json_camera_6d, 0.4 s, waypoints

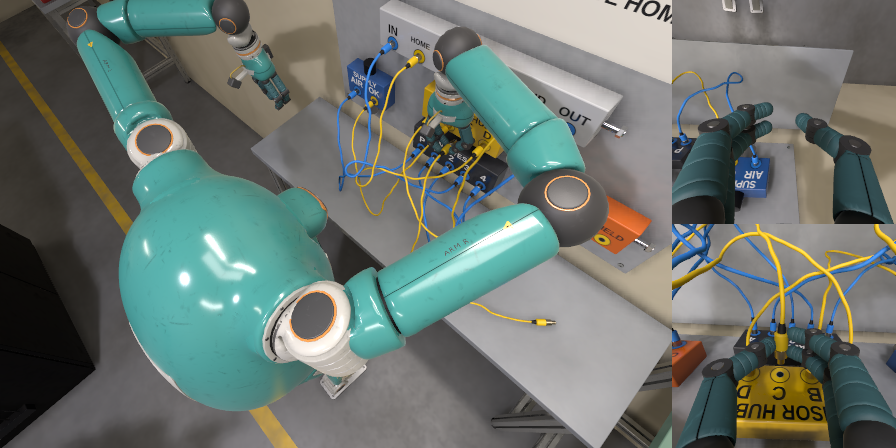R 238 -169 776, 20 44 88, -74 -52 43, 9, tips 0 -16 145, 12 11 146, -12 9 146. L -155 -322 921, 22 40 89, -68 -59 44, 25, tips 0 22 145, 12 -20 146, -12 -21 146. Base. Camera 1675, -13 -49 -86
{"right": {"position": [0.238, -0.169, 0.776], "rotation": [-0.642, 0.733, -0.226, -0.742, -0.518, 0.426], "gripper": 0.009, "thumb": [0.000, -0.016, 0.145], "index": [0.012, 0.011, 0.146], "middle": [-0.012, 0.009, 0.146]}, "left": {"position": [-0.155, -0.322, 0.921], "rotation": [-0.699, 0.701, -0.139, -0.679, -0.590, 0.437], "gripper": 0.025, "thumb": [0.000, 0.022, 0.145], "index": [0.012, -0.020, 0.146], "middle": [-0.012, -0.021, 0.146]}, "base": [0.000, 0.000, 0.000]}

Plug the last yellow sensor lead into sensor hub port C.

{"right": {"position": [0.256, -0.179, 0.792], "rotation": [-0.639, 0.737, -0.220, -0.743, -0.518, 0.424], "gripper": 0.000, "thumb": [0.000, 0.005, 0.135], "index": [0.012, -0.005, 0.138], "middle": [-0.012, -0.009, 0.138]}, "left": {"position": [-0.155, -0.322, 0.920], "rotation": [-0.699, 0.702, -0.138, -0.679, -0.590, 0.438], "gripper": 0.025, "thumb": [0.000, 0.021, 0.145], "index": [0.012, -0.020, 0.146], "middle": [-0.012, -0.021, 0.146]}, "base": [0.000, 0.000, 0.000]}
